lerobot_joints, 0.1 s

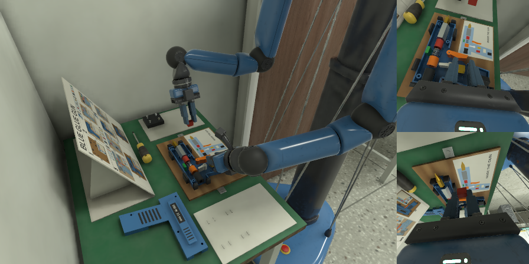R joints 8 -1 105 24 -108 -97, 416 -174 889, -4 40 -92, -99 -10 -1, 21. L joints -10 -9 91 52 -71 95, 393 -9 835, 12 -78 -62, -99 -14 -1, 24. Torso joints 753. Base. Camera 661 542 1432, -28 -73 -62, -93 37 -1
{"right_j1.pos": 7.8, "right_j2.pos": -1.2, "right_j3.pos": 105.0, "right_j4.pos": 24.2, "right_j5.pos": -107.9, "right_j6.pos": -97.1, "right_grip.pos": 22, "left_j1.pos": -10.0, "left_j2.pos": -8.7, "left_j3.pos": 90.7, "left_j4.pos": 52.3, "left_j5.pos": -70.6, "left_j6.pos": 94.7, "left_grip.pos": 26, "t1.pos": 753.3, "forward.pos": 0.0, "left.pos": 0.0, "turn_left.pos": 0.0}

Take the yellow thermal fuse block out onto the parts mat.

{"right_j1.pos": 7.8, "right_j2.pos": -1.2, "right_j3.pos": 105.0, "right_j4.pos": 24.2, "right_j5.pos": -107.9, "right_j6.pos": -97.1, "right_grip.pos": 12, "left_j1.pos": -10.0, "left_j2.pos": -8.6, "left_j3.pos": 90.4, "left_j4.pos": 52.4, "left_j5.pos": -70.4, "left_j6.pos": 94.4, "left_grip.pos": 26, "t1.pos": 753.3, "forward.pos": -0.1, "left.pos": 0.0, "turn_left.pos": 0.0}
